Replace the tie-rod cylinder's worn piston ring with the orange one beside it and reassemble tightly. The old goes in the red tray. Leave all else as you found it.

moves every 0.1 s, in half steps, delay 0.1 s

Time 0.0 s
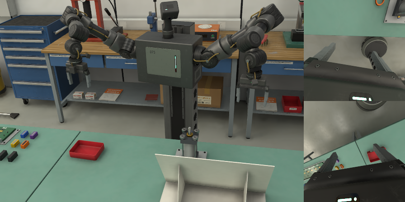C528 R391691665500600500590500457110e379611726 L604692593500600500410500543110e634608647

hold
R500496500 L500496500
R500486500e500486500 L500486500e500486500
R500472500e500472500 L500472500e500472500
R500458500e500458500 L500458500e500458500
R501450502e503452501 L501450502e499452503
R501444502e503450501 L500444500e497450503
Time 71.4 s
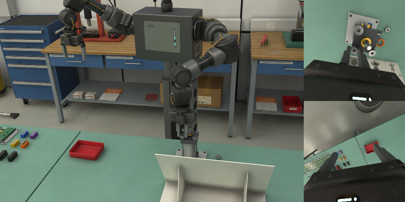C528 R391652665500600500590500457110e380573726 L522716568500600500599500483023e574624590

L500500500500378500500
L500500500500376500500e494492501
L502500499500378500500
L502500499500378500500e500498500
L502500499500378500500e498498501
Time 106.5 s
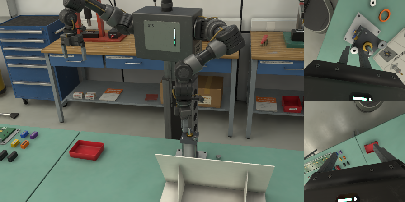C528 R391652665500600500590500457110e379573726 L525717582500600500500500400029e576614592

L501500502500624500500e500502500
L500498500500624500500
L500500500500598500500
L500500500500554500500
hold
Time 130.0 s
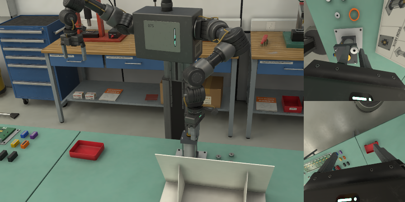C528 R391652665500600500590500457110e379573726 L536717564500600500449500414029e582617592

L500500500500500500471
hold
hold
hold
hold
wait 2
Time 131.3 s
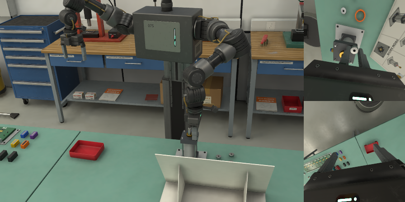C528 R391652665500600500590500457110e379573726 L536717564500600500484500401023e583619591

L500498500500378500500
L500498500500378500500
L500498500500378500500e506514499
L500498500500378500500e500500500
L500500500500378500500
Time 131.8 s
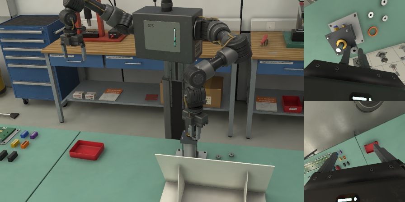C528 R391652665500600500590500457110e379573726 L536717564500600500576500435023e585625591

L500500500500378500500e500496500
L500498500500378500500
L500498500500378500500e498502501
L500498500500376500500e498500501
L500498500500378500500
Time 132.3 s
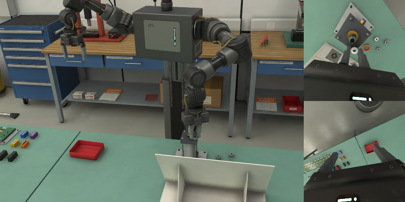C528 R391652665500600500590500457110e379573726 L536717564500600500595500531023e585625591

L500500500500378500500e500494500
L500498500500378500500
L500500500499378498500e497494499
L500498500500378500500e500496500
L500498500500378500500
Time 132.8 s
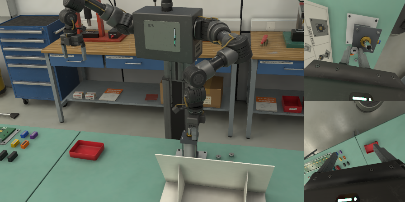C528 R391652665500600500590500457110e379573726 L536717564500600500523500597023e585625591

L500498500500378500500e500496500
L500498500500376500500
L500500500500378500500e500498500
L500498500500378500500e500496500
L500500500500404500500
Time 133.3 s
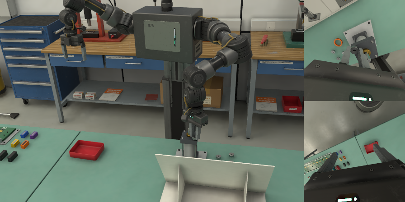C528 R391652665500600500590500457110e379573726 L536717564500600500429500570023e585625591

L500500500500446500500
hold
hold
hold
L500500500500500500510
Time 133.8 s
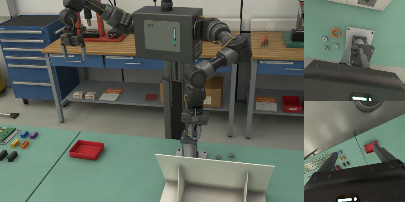C528 R391652665500600500590500457110e379573726 L536717564500600500405500533023e585625591

L500500500500500500506
hold
hold
hold
hold
L500498500500524500500
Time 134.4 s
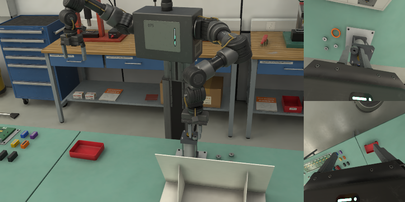C528 R391652665500600500590500457110e379573726 L536717564500600500405500533029e585625591

L500498500500568500500
L500500500500606500500e494480501
L501500502500622500500
L500500500500622500500
L500498500500622500500e492476501
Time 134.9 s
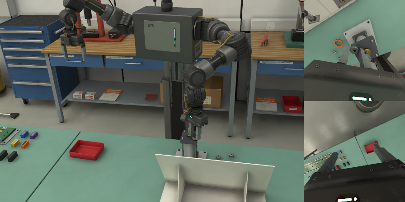C528 R391652665500600500590500457110e379573726 L536717564500600500448500585029e584622591

L500500500500622500500
L500500500500622500500
L500500500500622500500
L500500500500622500500e498492501
L500498500500622500500e500500500
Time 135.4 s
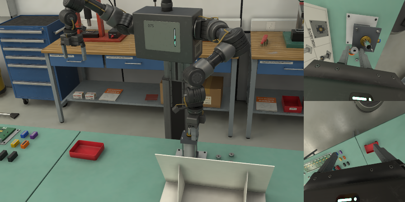C528 R391652665500600500590500457110e379573726 L536717564500600500546500589029e582617592

L502500499500622500500
L502500499500620500500e504502500
L500500500500622500500
L500500500500622500500e500500500
L500498500500622500500e500498500
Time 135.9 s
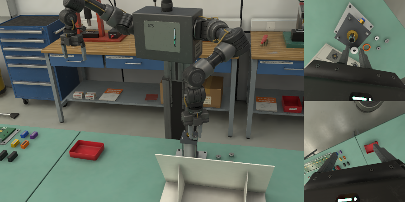C528 R391652665500600500590500457110e379573726 L536717564500600500600500507029e582617592

L501500502500622500500e506506499
L501500502500622500500
L500502500500622500500e504502500
L500500500500622500500
L500500500500622500500e500500500
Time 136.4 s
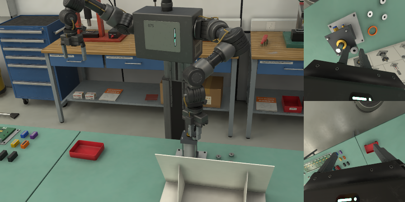C528 R391652665500600500590500457110e379573726 L536717564500600500566500425029e582617592

L500498500500622500500e500500500
L500500500501622502500
L500500500500622500500e500502500
L500500500500598500500
L500500500500556500500
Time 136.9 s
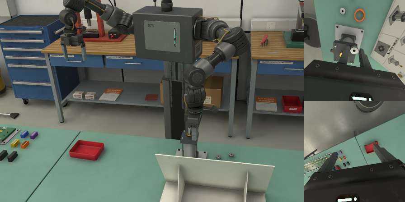C528 R391652665500600500590500457110e379573726 L536717564500600500461500408029e582617592

hold
hold
L500500500500498500471
hold
hold
